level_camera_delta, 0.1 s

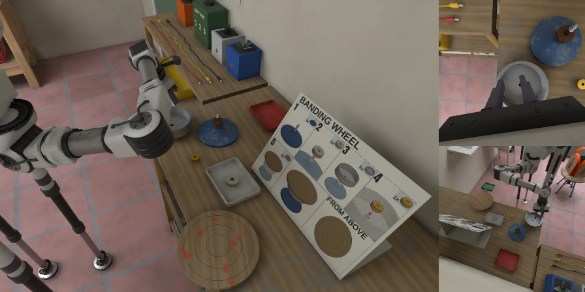R -177 645 894, 27 93 23, 66 -1 -75, 32. Base. Camera 766, 0 71 71, 100 0 0

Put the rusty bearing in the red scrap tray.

R548494483502505497512 B500500500
